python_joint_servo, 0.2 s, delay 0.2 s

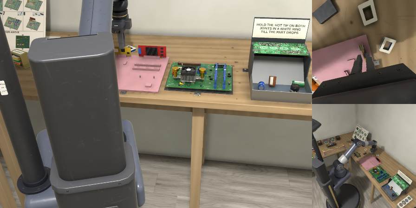R joints 12 62 44 0 73 -82, 669 -127 864, 0 0 -100, 94 -34 0, 14. Torso joints 463. Base. Camera -712 -55 1469, 82 -12 -55, -17 -98 -3
arm.servo_j([0.206, 1.087, 0.776, 0.000, 1.279, -1.425])
arm.gripper.move(0.014)
torso.move(0.463)
base.move(0.000, 0.000, 0.000)

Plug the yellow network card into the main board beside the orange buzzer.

arm.servo_j([0.207, 1.092, 0.778, 0.000, 1.272, -1.426])
